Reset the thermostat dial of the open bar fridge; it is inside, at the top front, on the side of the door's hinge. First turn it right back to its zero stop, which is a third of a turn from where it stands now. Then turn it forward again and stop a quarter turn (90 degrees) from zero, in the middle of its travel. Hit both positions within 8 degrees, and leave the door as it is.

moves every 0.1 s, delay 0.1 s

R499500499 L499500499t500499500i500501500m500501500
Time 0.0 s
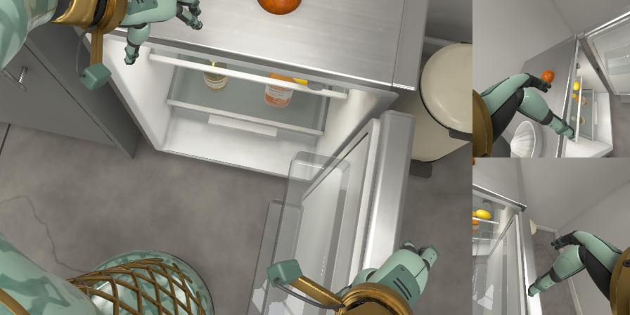C576 R544636249500600500584500553080t513490603i518589604m503590605e513561191 L482643323500600500415500447081t513510603i518411604m503410605e460560276

L501500499501502501500t500491501i500509501m500509500
R499499499 L503499498502505502500t500489501i500513501m500512500
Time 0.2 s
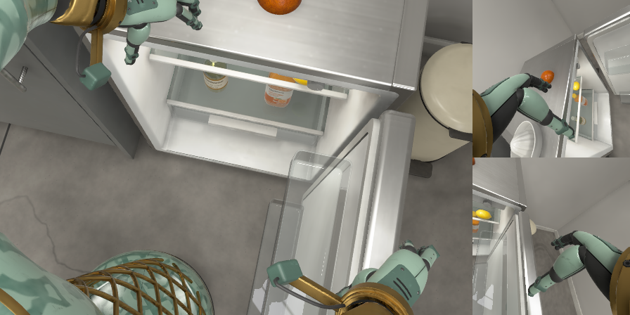C576 R544636249500600500584500553080t513490603i518589604m503590605e513561191 L482643323500600500415500447081t513509604i518412605m503411605e460560276

R500498499501500500500 L507499497504509505500t500486501i500513501m500512500
R501497499 L510499496505512508500t500488500i500512500m500512500
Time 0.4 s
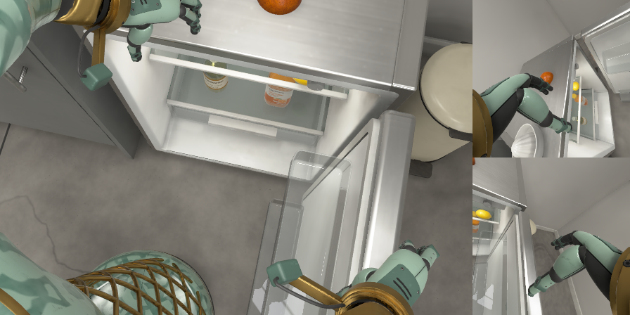C576 R544636249500600500584500554080t513490603i518589604m503590605e513561190 L484642323496600503412498453064t513499605i518424606m504422605e461561274

R501496498502501499500 L513500496507516511500t500488500i500511500m500512500e503501496
R501496498502501499500 L514500496510519513500t500489500i500510500m500512500e498499499
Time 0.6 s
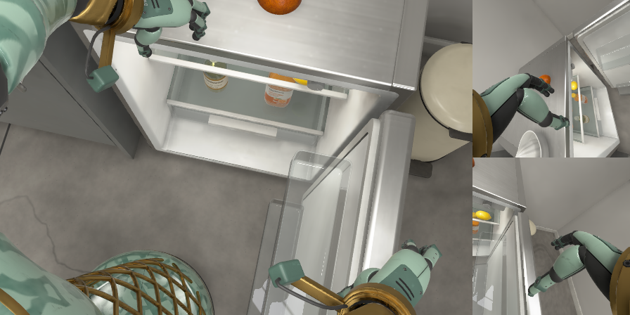C576 R544635249500600501585500553080t513490603i518589604m503590605e513561190 L485642323490599507408494460053t513494605i518429606m504427605e462561273

R500495499502501499500 L514500497512520514500t500494500i500502500m500502500e500499499
R501493499503501499500 L514501498514519514500t501483497i500509498m500505499e503502498
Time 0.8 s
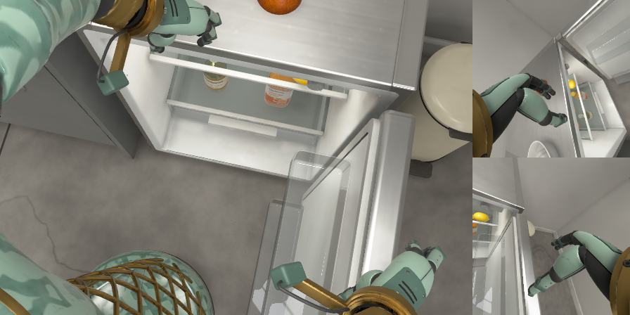C576 R545634249501600502585498553080t513490603i518589604m503590605e512561189 L488642322482597517404487474040t513487605i518435606m504434605e461560273

R501493499503501500500 L515503499515519513500t500499500i500503500m500501500e506504497
R501493499503501500500 L515504499516519513500t501489498i500511498m500507499e510506497
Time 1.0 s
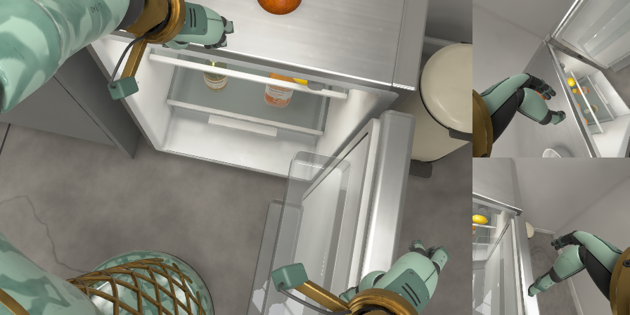C576 R545632249501600505585496552080t513490603i518589604m503590605e512560188 L492643323475592531403479486031t513480604i518438605m504435605e462560272

R502492499503501499500 L515506498516519512500t499505501i500498501m500501501e512507496
R502492499503501499500 L515507498516519511500e512509496
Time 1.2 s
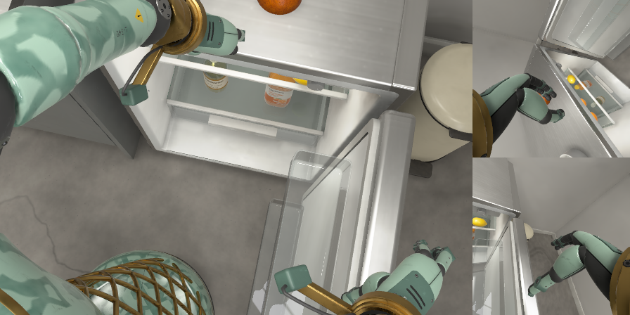C576 R546630249502600507586495551080t513490603i518589604m503590605e511560187 L496644323472582549405468499025t513478604i518443605m504438605e464562270

R501492499503501499500 L516509497517519510500m500499500
R501492499503501499500 L517510496517520509500t500503500
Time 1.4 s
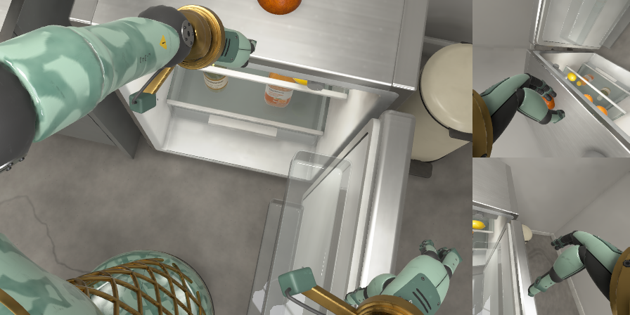C576 R546629249502599510586493550080t513490603i518589604m503590605e511560185 L500645323474573564409460508033t512483604i518438606m504437606e467564269

R501492499503500499500 L517511494516520509500
R501492500503500499500 L518512494517520508500e510511510
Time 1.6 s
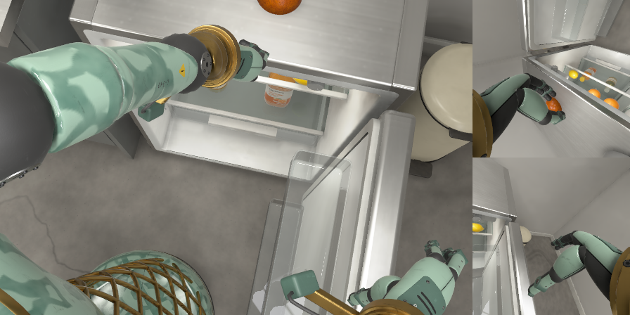C576 R547627249503599511586492550080t513490603i518589604m503590605e511560185 L503647323478565573412454515034t512484604i518438606m504437605e468565270

R501493499503501499500 L520511493517520508500e510512513
R500493500503501500500 L520510494517519509500e513515510
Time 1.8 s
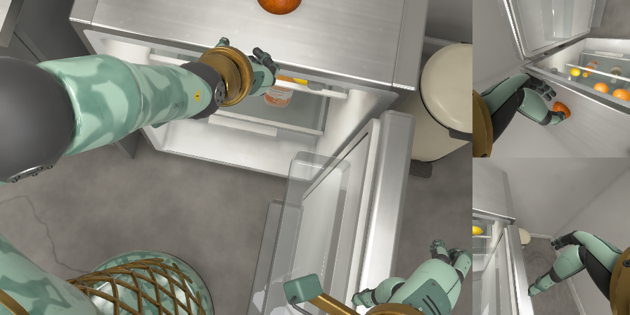C576 R547625249504599514586490549080t513490603i518589604m503590605e511560183 L508649321487553583418447521034t513484604i518438606m504437605e470567271

R500493500502501500500 L521508494518518510500e515517504
R500494499502501499500 L522506494519517510500e516520501
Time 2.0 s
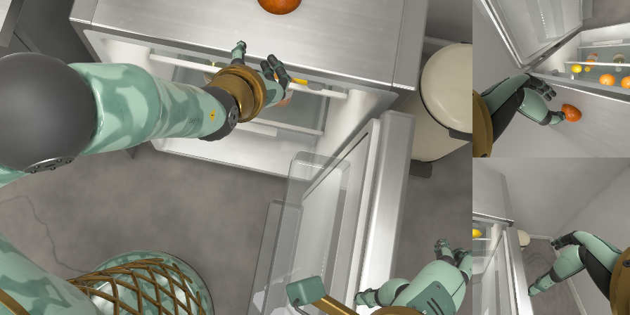C576 R548624249504599516587489548080t513490603i518589604m503590605e510559182 L515651320498538593428435525034t513484604i518438606m504437605e474571273

R500495499502501499500 L522504494520516512500e516521499
R499496499 L522502495520513514500e515522499
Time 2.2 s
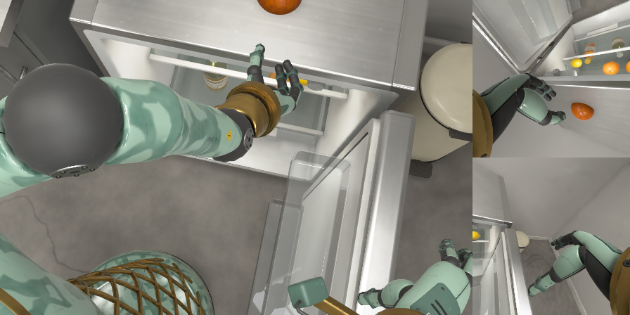C576 R548623249505598517587488547080t513490603i518589604m503590605e510559181 L519651319505527596434428523034t513484604i518438606m504437605e475573273

R499497499501500500500 L522500496518511517500e514523502
R499498500 L521499496517509519500e512524507
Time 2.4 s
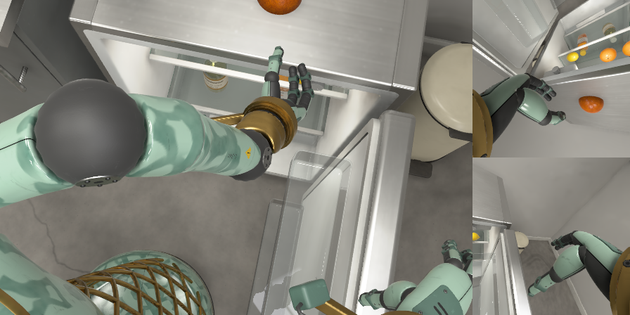C576 R548622248505598518587487547080t513490603i518589604m503590605e510559181 L525651318511513599445418517034t513484604i518438606m504437605e479578272

L519499496515507522500e510526512
L517499496511505525500e508528515
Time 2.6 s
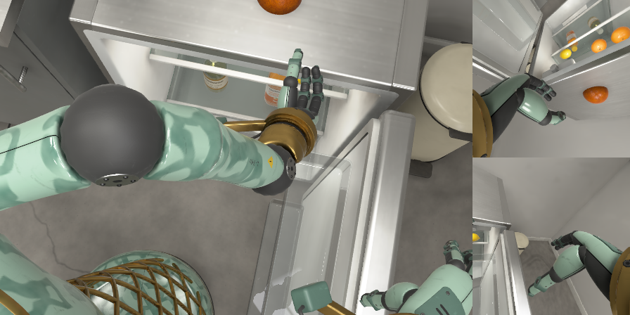C576 R549622248505598518587487547080t513490603i518589604m503590605e510559180 L531650317516501599463407507034t513484604i518438606m504437605e482585275

L513499497507505524500e507527514
L510499498503504521500e505524509
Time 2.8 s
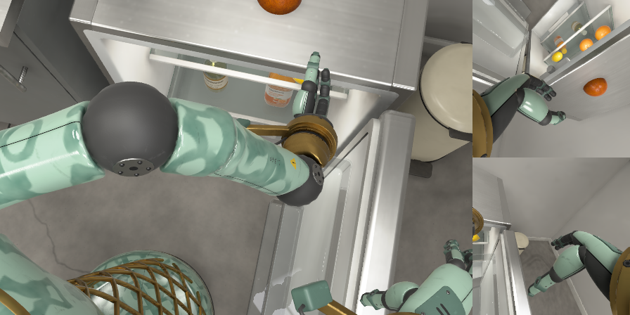C576 R549622248505598518587487547080t513490603i518589604m503590605e510559180 L534650316518499598477403503034t513484604i518438606m504437605e483588276

L507499498500503517500e504520504
L503499498499502512500
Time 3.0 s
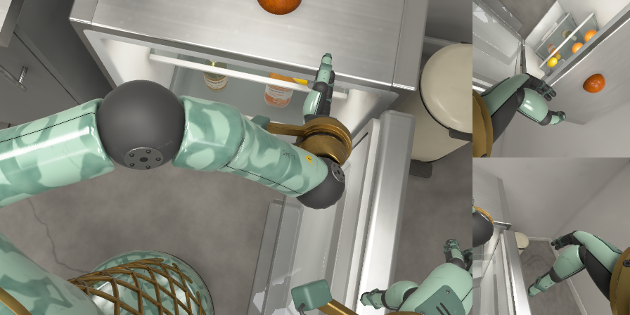C576 R549622249505598518587487547080t513490603i518589604m503590605e510559180 L536650315521502598495400503034t513484604i518438606m504437605e485595278

L501499499499502506500
L499500499500501502500
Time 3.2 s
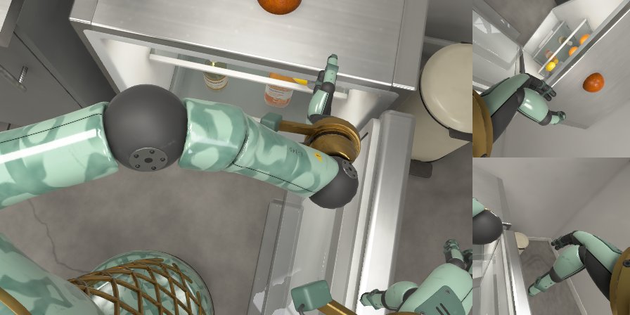C576 R549621248505598518587487547080t513490603i518589604m503590605e510559180 L537650315522503598500400504034t513484604i518438606m504437605e485596278

L498500500
hold
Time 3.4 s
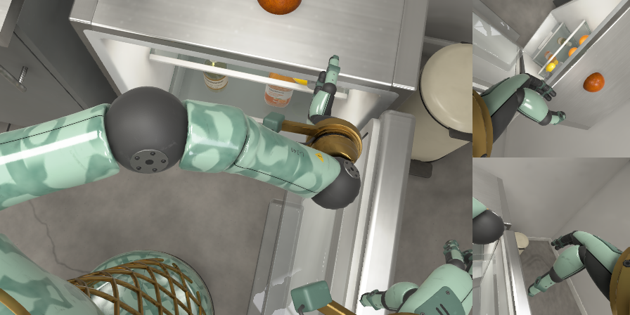C576 R548621248505598518587487547080t513490603i518589604m503590605e510559180 L537650315522504597501400503034t513484604i518438606m504437605e485596278

hold
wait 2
R497499500 L496499500
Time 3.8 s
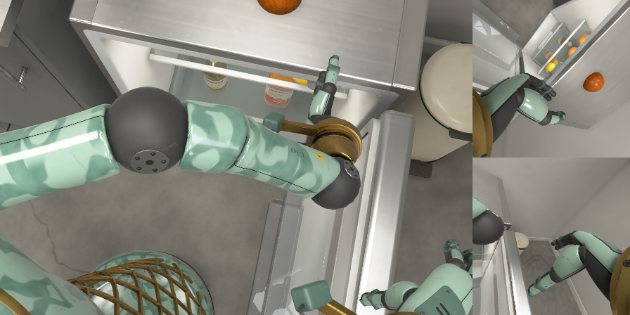C576 R549622248505598518587487547080t513490603i518589604m503590605e510559180 L537650315522503597501400503034t513484604i518438606m504437605e485596278

R496499500
R497500500
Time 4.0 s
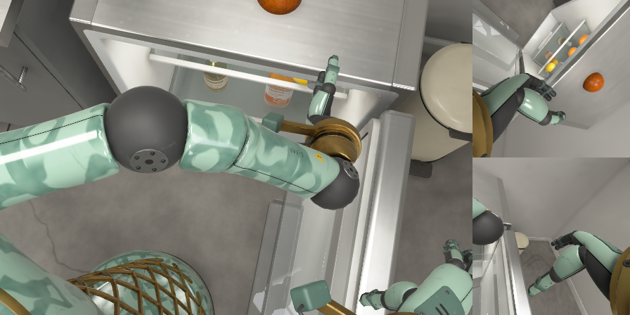C576 R548621248505598518587487547080t513490603i518589604m503590605e509559180 L537650315522503597501400503034t513484604i518438606m504437605e485596278

hold
hold
hold
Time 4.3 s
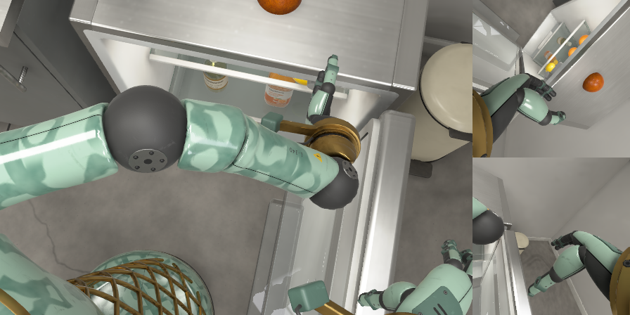C576 R548621248505598518587487547080t513490603i518589604m503590605e509559180 L537650315522503597501400503034t513484604i518438606m504437605e485596278

R498503500e503505502 L497503500e500507501
R498509500e503511502 L497509500e500513501
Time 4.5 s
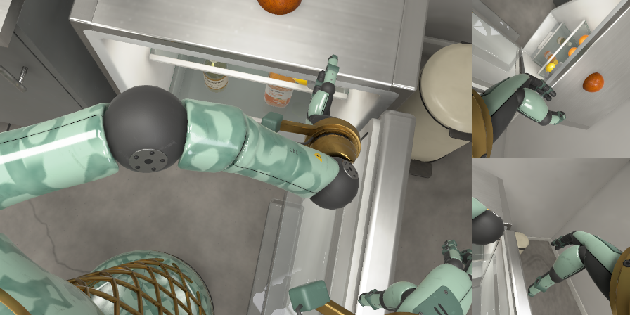C576 R548622248505598518587487547080t513490603i518589604m503590605e509559180 L537651315522503597501400503034t513484604i518438606m504437605e485596278

R498516500e503518502 L498516501e501519500
R498521500e503521503 L498521501e501524500
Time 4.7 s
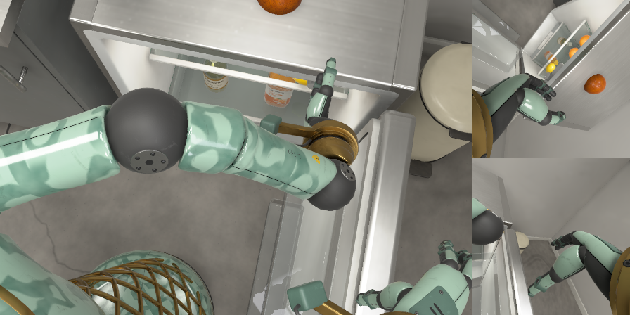C576 R548624248505598518587487547080t513490603i518589604m503590605e509561180 L537653315522503597501400503034t513484604i518438606m504437605e485598278

R498526500e503522505 L498525500e501527500
R499525501e503522505 L498524500e501527500
